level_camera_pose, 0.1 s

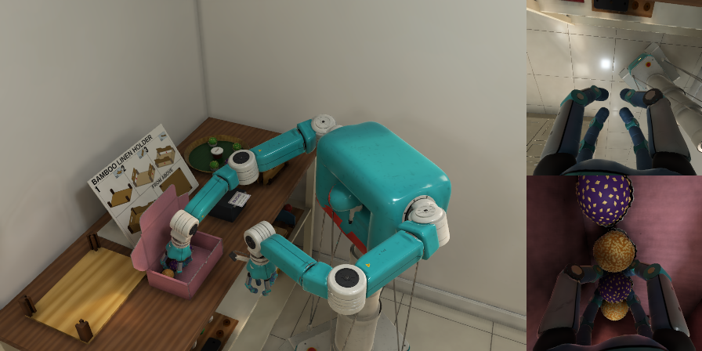R -320 1238 1144, -27 96 5, 32 14 -94, 28, tips 0 -20 122, 21 0 122, 0 21 122, -21 0 122. L -24 1162 985, 0 100 0, -43 0 90, 26, tips 0 20 123, 19 0 123, 0 -19 123, -19 0 123. Base. Camera 1261, -1 60 80, 100 2 0
R420809536473596505532514406028t500500500i500500500m500500500r500500500 L494791496500600500457500590026t500500500i500500500m500500500r500500500 B500500500

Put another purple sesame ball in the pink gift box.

R420809536473596505532514406013t500502499i495500498m500495499r505500498 Lt500500501i501500500m500499500r499500500
